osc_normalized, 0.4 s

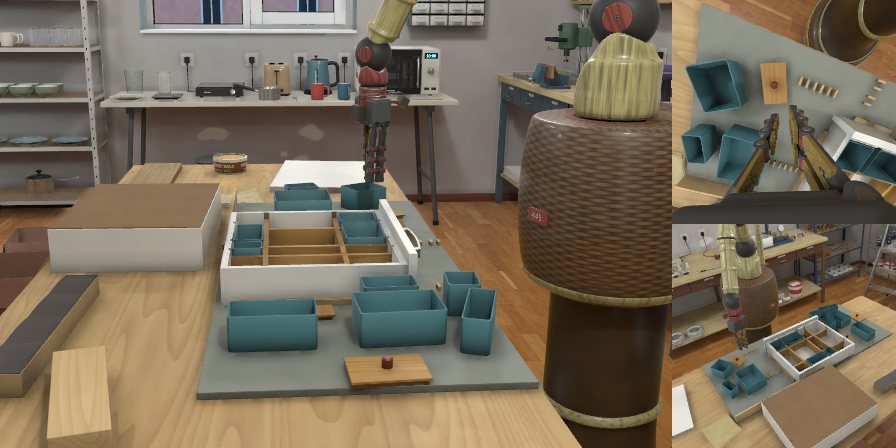R 353 -438 132, 0 1 -100, -7 100 1, 16. Base. Camera 1141 1201 509, -38 -89 -27, -92 39 0

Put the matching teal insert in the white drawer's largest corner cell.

[-0.228, -0.442, -0.100, 0.008, 0.002, 0.131, 0.76, 0.000, 0.000, 0.000]
